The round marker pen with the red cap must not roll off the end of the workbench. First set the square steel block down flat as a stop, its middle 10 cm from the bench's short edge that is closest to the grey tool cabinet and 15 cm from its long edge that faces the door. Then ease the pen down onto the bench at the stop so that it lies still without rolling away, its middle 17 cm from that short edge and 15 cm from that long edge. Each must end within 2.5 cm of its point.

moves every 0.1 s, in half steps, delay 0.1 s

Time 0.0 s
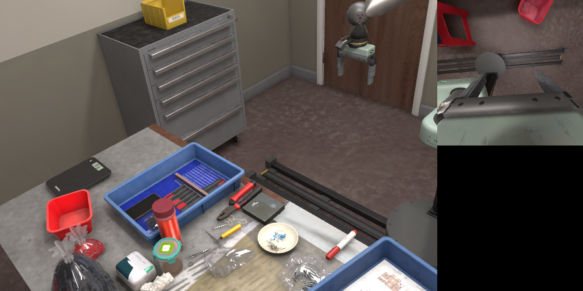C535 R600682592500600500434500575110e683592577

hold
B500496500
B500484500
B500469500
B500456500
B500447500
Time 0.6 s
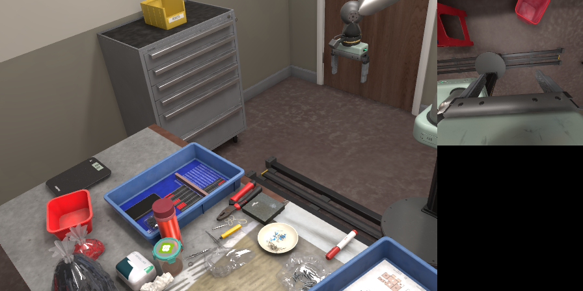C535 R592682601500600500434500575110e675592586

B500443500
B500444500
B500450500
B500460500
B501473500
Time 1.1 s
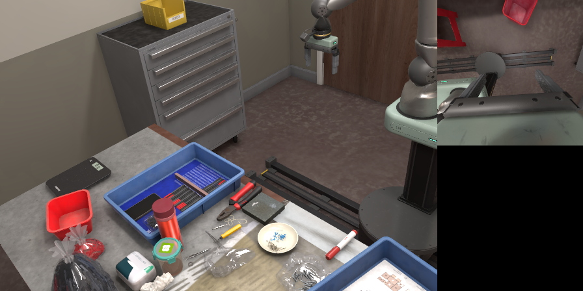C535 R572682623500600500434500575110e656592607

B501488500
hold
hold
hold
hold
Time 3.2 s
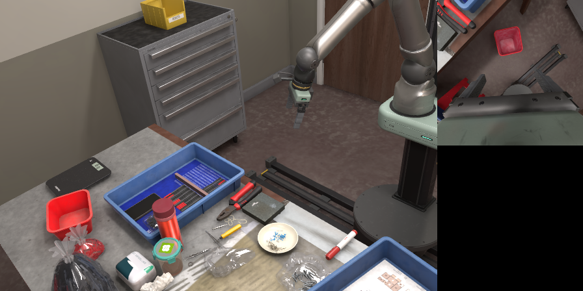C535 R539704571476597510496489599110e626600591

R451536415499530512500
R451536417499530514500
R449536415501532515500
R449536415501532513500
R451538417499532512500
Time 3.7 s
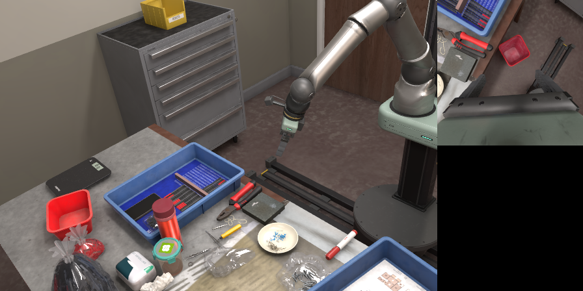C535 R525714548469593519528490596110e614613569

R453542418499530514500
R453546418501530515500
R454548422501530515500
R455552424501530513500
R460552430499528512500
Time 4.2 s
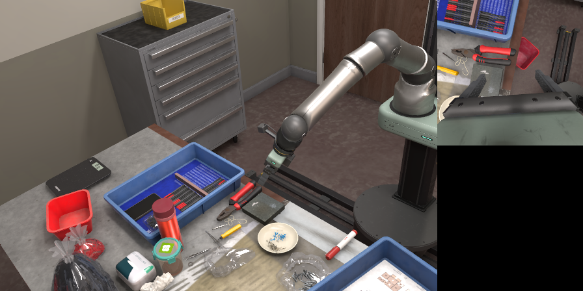C535 R512726525465589530556494583110e605637548

R463550438499526512500
R471536455500518510500
R480524469501512506500
R491508484
R497504495
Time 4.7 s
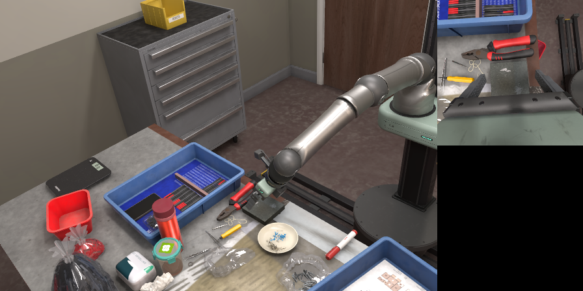C535 R504738510465586538573499569110e596668540

hold
hold
hold
hold
R500504498
R502510498
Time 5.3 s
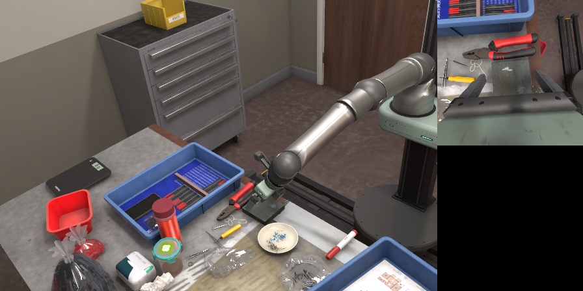C535 R504738510465586538573500569110e595669540

R504514499
R504518499
R502528498
R500536500
R500532500
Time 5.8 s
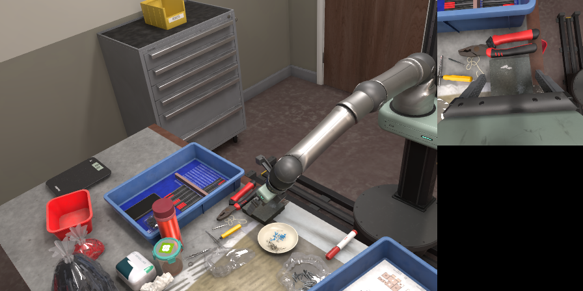C535 R504744509465586538573500569110e595673540

R500522500
hold
R500502500
hold
hold
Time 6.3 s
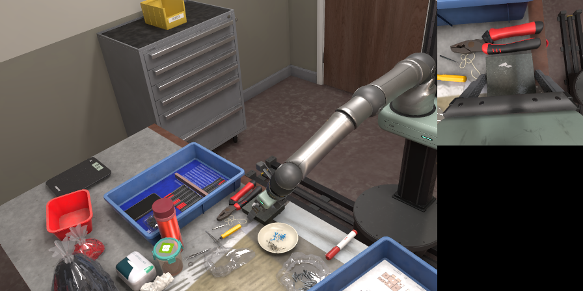C535 R504748509465586538573500569110e595674539

R500500500500500500476
hold
hold
hold
R500492500
R498478500
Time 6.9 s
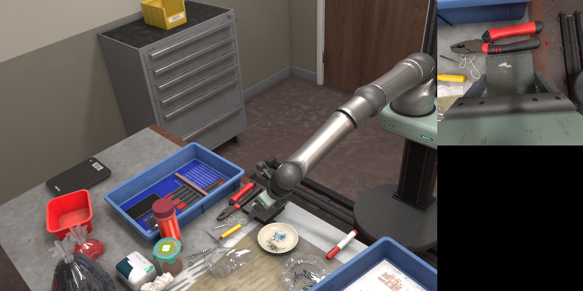C535 R505748509465586538573500569100e595674539

R495458503500494500500
R488438506500488502500
R486426509500480502500
R480432514500472502500
R477436519500466502500
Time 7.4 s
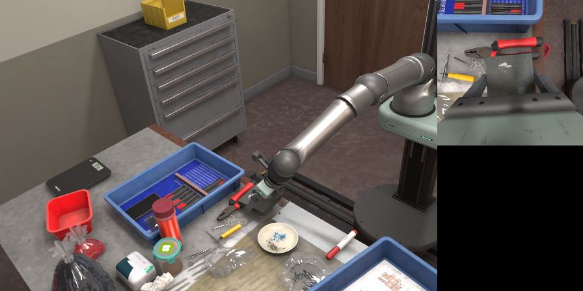C535 R501736511459586531561500579100e597660542

R475440519502466500500
R476440517500466500500
R477442519500466500500
R479444520500468502500
R480448516500472502500
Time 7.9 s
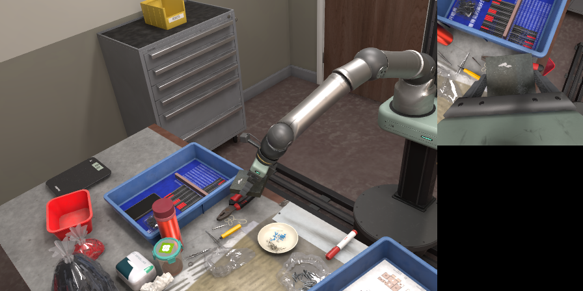C535 R494723517451586516532500595100e597645550

R485454513500476502500
R490464510502484502500
R495476505502492500500
R500484500500496500500
R502490500
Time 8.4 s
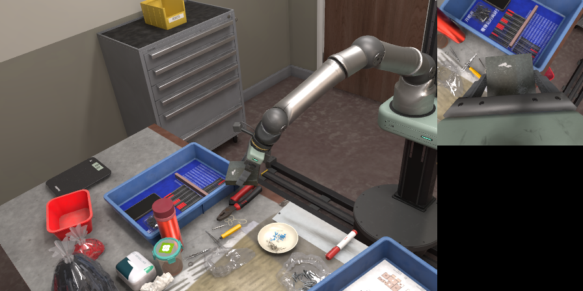C535 R491717519450586510518499598100e596640555

R502490500500500502500
hold
B500499500
B500494500
B500486500
B500477500
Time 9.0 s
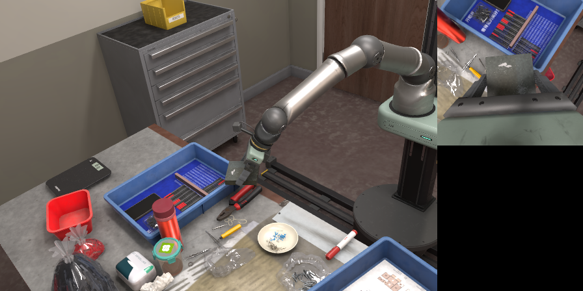C535 R490717519449586510518500598100e595640556

B500470500
B500463500
B500457500
B500451500
B500446500
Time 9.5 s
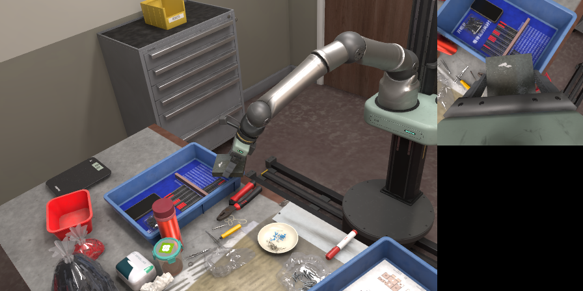C535 R478717533450586510518500598100e584640569

B500441500
B500437500
B500434500
B500432500
B500431500
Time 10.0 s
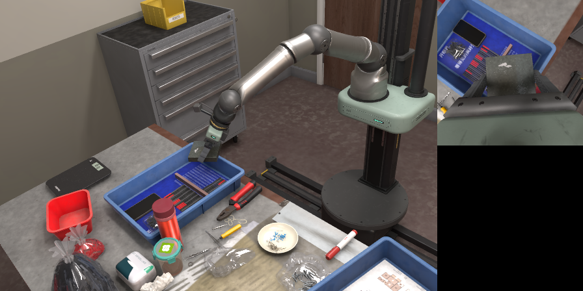C535 R454717561450586510518500598100e557640600

B500430500
B500431500
B501432500
R504490499 B501433500
B500436500
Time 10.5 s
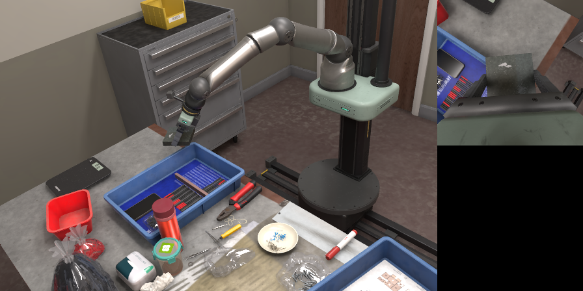C535 R431717587450586510518500598100e536640623

B500440500
B500445500
B500449500
B500455500
B500461500
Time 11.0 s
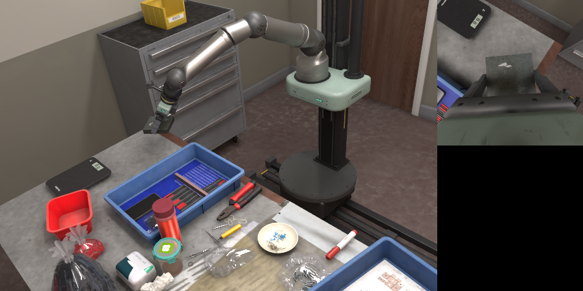C535 R407717613450586509518500598100e511640651

B500467500
B500474500
B500482500
B500490500
hold
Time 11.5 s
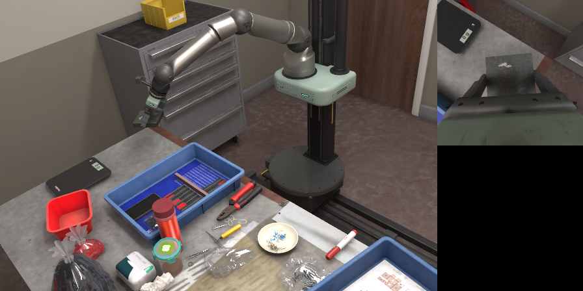C535 R398717624450586509518500598100e504640660

hold
R500496500500494502500
R495502503500488502500
R488510506500482500500
R483514502500474500500
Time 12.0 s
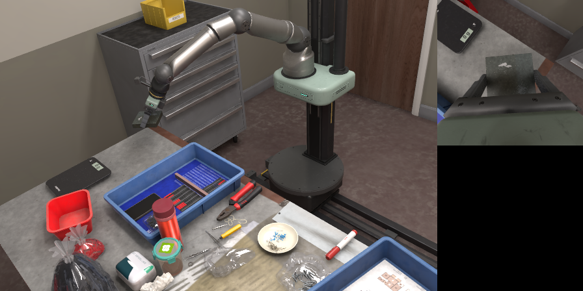C535 R396719625449586506512500599100e501640663

R481522502500468502500
R481524502500466502500
R479524501502466500500
R479524503500466500500
R479524503500466502500
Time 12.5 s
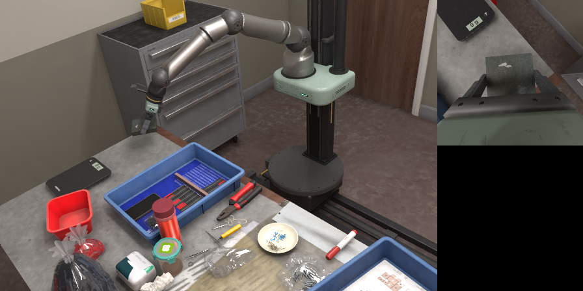C535 R391727625449586492484499599100e495643670

R479522503500466502500
R481524502500464502500
R481524504500464502500
R481522504500466500500
R483522502498468500500
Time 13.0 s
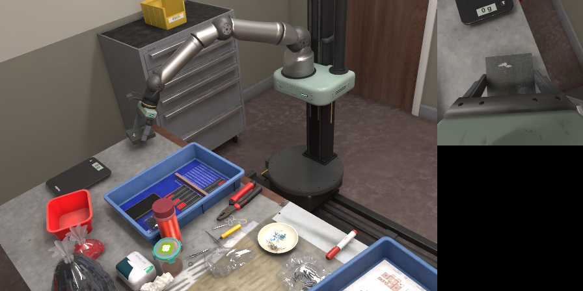C535 R384737626455586476451499587100e484653681

R487516503498474502500
R493510503500482502500
R496510501500490502500
R498514502
R500514502
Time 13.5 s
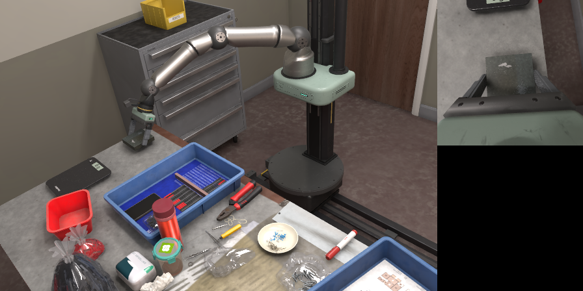C535 R381745626461586466434499575100e478666687

R502510500
R502502500
hold
hold
R500502500498500500510
hold
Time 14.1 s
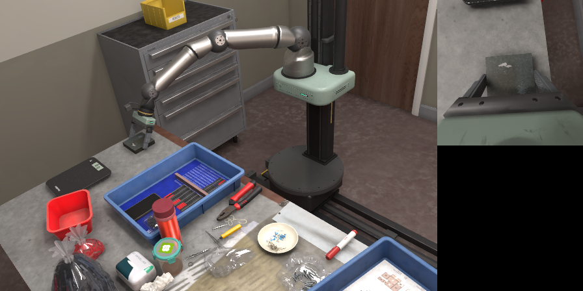C535 R380748626461586466434500575100e478668687

R502502500
R504500501
R502490500
R502476500
R506458499
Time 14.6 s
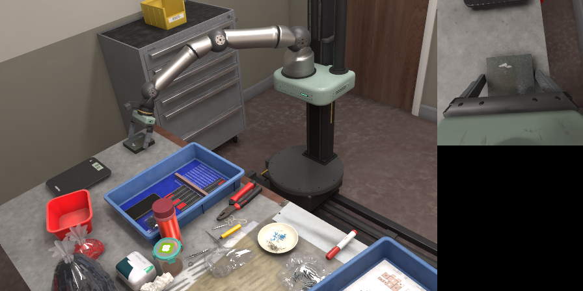C535 R380746626461585465434500575110e478667687

R515442495500500500488
R538440488500500502500
R558446480497500503478
R571450475497500503500
R572454473497500503492
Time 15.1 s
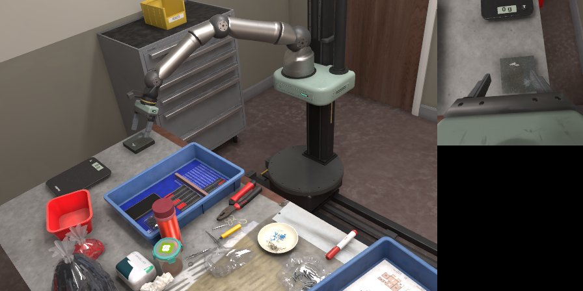C535 R390731623459584464434500575086e486645689

R567458476497500503500
R558464480497500503497
R540474484
R527482490
R513492495
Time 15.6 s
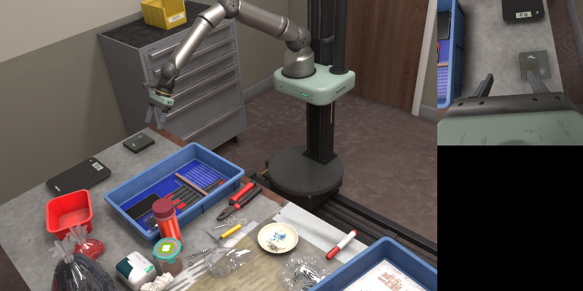C535 R405722618457582463434499575075e494632688

hold
hold
hold
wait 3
R498500502
hold
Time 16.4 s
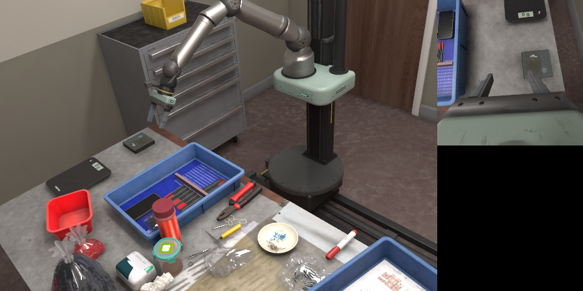C535 R406721617457582463434500575075e495630687

hold
hold
B500503500
B500512500
B500526500
B500540500
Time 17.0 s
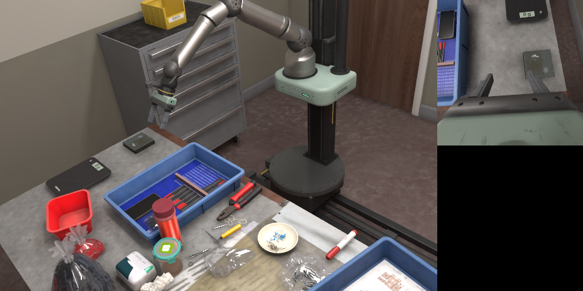C535 R410721613457582462434500575075e499630684

B500550500
B500556500
B500560500
B500560500
B500557500
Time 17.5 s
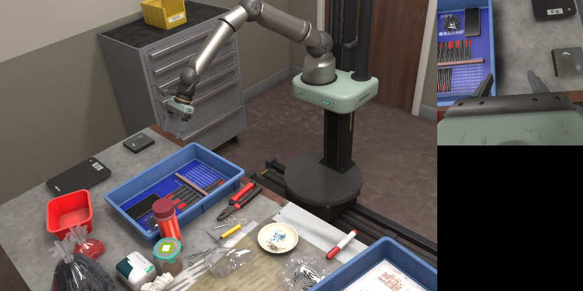C535 R430721590457582463434500575075e519630660

B499550500
B499540500
B501528500
R498502502498500500500 B501515500
R500500500
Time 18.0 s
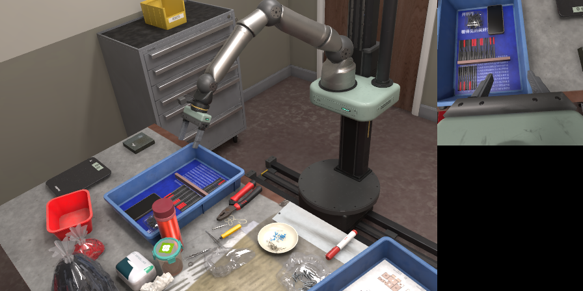C535 R443721575457582462434500575075e532630646

hold
R500500500
hold
hold
hold
R510500490
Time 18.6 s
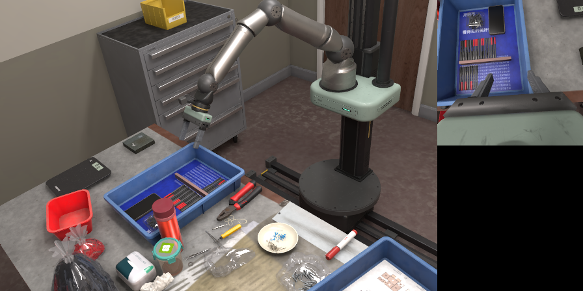C535 R443721575457582462434500575075e532630646

R526500477500500502496
R544500459
R557500445498500502497
R567500437497500503500
R575500433497500503500
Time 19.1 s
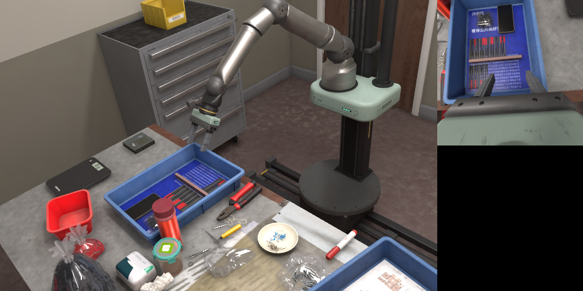C535 R454721565456581461434500575068e540625637

R577500429497500503500
R575500429497502503495
R575498429497502503500
R577500429497500503497
R577500431497500503500
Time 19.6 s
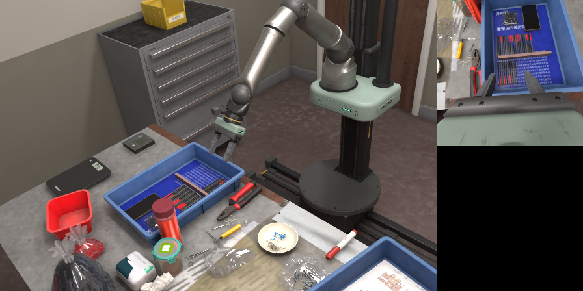C535 R473721548453578459434500575063e553622623

R575500429497500503497
R575500429497500503500
R575500429497500503497
R577500429497500503500
R577502429497500505497
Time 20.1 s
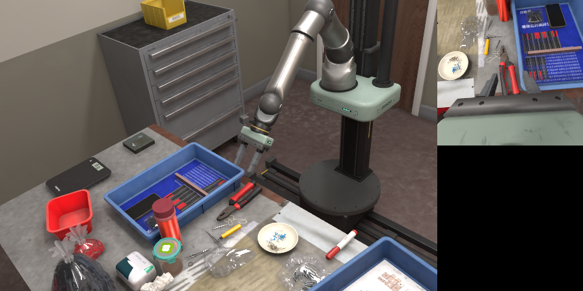C535 R497721526451575456434500575054e577624605

R575504429
R577506429497500503500
R575508431
R577510431500500502500
R575514431500500502500
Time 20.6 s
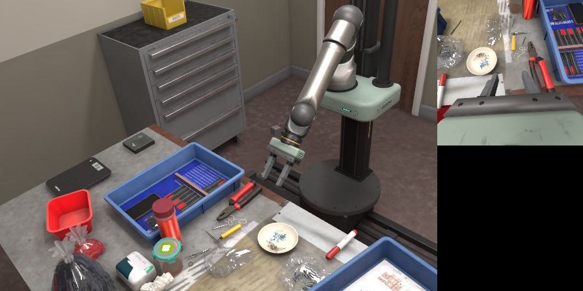C535 R516722509448573455434500575051e593630595

R577518431
R575520433
R573522432
R575524431
R575524431
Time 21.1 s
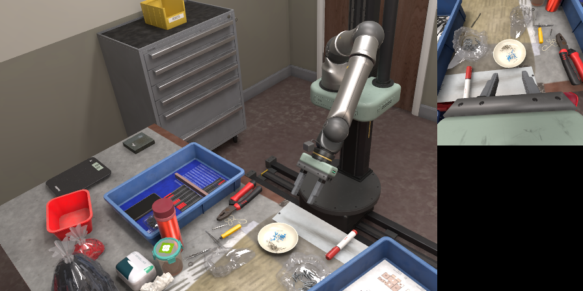C535 R537727490448572455434500576051e608643586

R575524431
R572528434
R566532441
R559534448
R541530462
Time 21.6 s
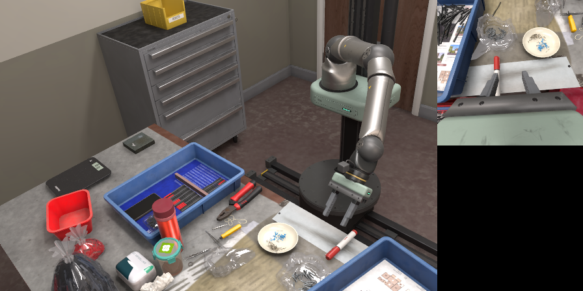C535 R557734472448572455435500576051e614661579

R524524477
R511510488
hold
R500500500
hold
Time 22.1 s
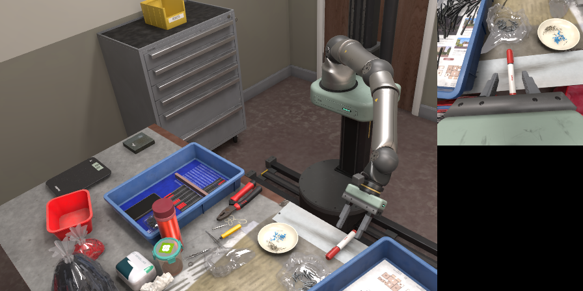C535 R564739466448572455434500576051e614671577

hold
hold
R498504500
R496508499
R496512499
R498516500
